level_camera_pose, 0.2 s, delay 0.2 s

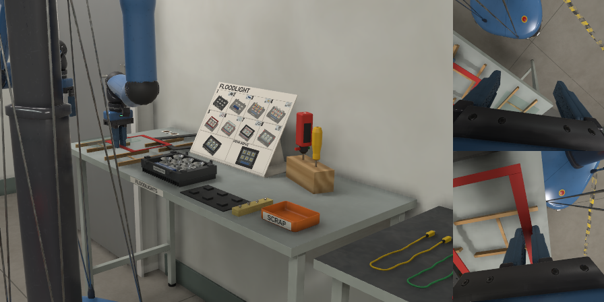R -383 483 1921, 0 100 1, -77 0 -64, 16. L -601 376 1965, 0 100 0, -94 0 35, 94. Base. Camera 557, 0 26 97, 100 0 0
R404621730500600501423500436016 L350594741500600500406500535094 B500500500

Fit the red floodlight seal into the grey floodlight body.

R420617713500600501423500436008
